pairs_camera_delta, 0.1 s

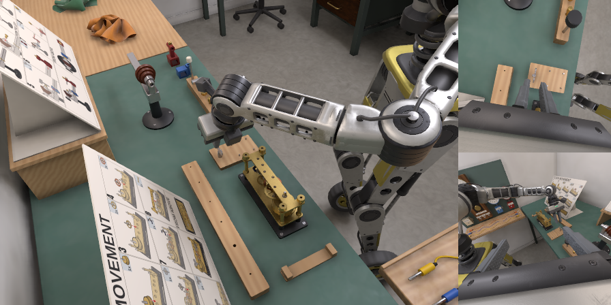R 81 -463 888, 11 92 -38, -99 11 -3, 110. L -17 -28 840, -11 36 93, 91 -35 24, 20. Base. Camera 1536, -6 -68 -73

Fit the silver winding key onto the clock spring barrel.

L: position x=-2 y=+4 z=+9 rotation rx=+0.0 ry=+0.0 rz=+0.1 | base forward=+0 left=+0 turn_left=+0.0
